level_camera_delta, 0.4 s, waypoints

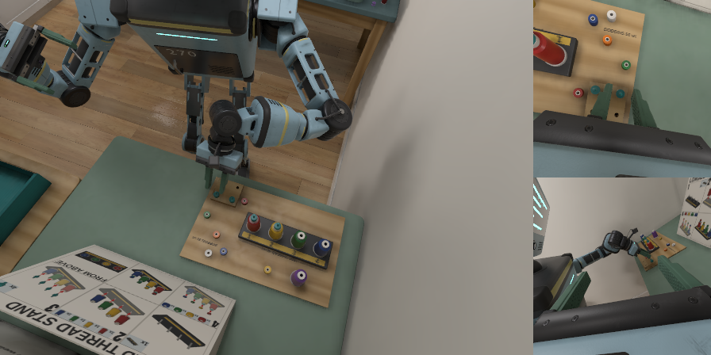R -459 464 523, 93 11 -34, -36 36 -86, 110. L -106 696 335, -17 87 -46, -94 0 35, 32. Base. Camera 778, 5 88 47, 100 -6 0

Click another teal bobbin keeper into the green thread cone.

R500500500 L498544501500500500500 B500500500
